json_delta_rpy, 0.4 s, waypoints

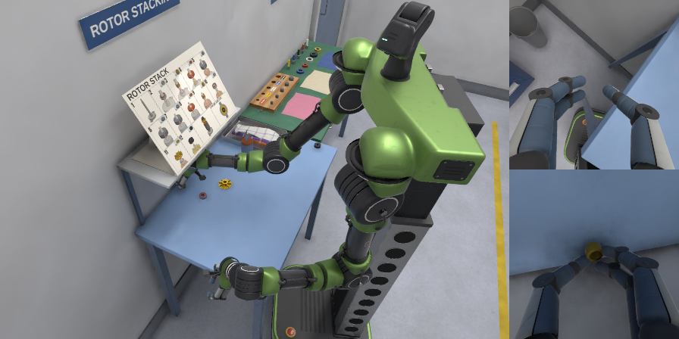R 711 -255 25, 42 2 -91, 30 94 16, 10, tips 0 -14 144, 12 19 146, -12 8 143. L 464 262 107, 47 0 -88, 23 -97 12, 24, tips 0 21 146, 12 -20 147, -12 -20 146. Base. Camera 303 767 1153, 6 -71 -70, -99 -10 2

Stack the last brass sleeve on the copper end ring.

{"right": {"position": {"x": -0.2, "y": 0.3, "z": 15.6}, "grip": 0.00, "thumb": {"thumb_x": 0.0, "thumb_y": 7.6, "thumb_z": -2.9}, "index": {"index_x": 0.0, "index_y": -13.0, "index_z": -4.2}, "middle": {"middle_x": 0.0, "middle_y": 0.4, "middle_z": 0.0}}, "left": {"position": {"x": 0.1, "y": 0.0, "z": 0.0}, "rotation": {"roll": 0.0, "pitch": -0.1, "yaw": 0.0}, "thumb": {"thumb_x": 0.0, "thumb_y": -0.4, "thumb_z": 0.0}, "index": {"index_x": 0.0, "index_y": -0.1, "index_z": -0.1}, "middle": {"middle_x": 0.0, "middle_y": 0.5, "middle_z": -0.1}}, "base": {"forward": 0.1, "left": 0.2, "turn_left": 0.0}}
